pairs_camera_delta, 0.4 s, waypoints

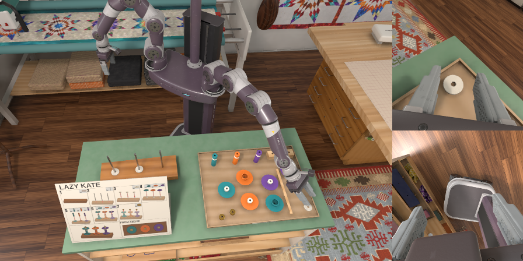R -504 -371 1490, -3 59 81, 13 -80 59, 94. L 509 307 1153, 59 80 14, -67 58 -46, 46. Base. Camera 2021, 2 -59 -80

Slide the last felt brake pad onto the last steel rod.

R: position x=+0 y=+0 z=+0 rotation rx=-0.1 ry=+0.0 rz=+0.0 | L: position x=+16 y=+43 z=+32 | base forward=+0 left=+0 turn_left=+0.0
